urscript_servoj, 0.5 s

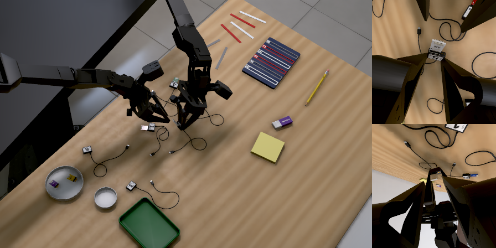R joints 54 39 80 -60 27 46, 496 -5 78, 71 31 -63, -64 65 -41, 31. L joints 37 58 41 22 61 72, 540 21 40, 8 -47 -88, -65 64 -41, 24. Camera 875 -709 1279, -22 50 -84, 86 51 7
servoj([0.9440, 0.6818, 1.4043, -1.0550, 0.4706, 0.8111]) # right
rq_move(137) # right
servoj([0.6505, 1.0162, 0.7184, 0.3840, 1.0575, 1.2483]) # left
rq_move(162) # left

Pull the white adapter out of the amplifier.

servoj([0.9314, 0.7482, 1.3331, -1.0887, 0.4569, 0.8325]) # right
rq_move(201) # left
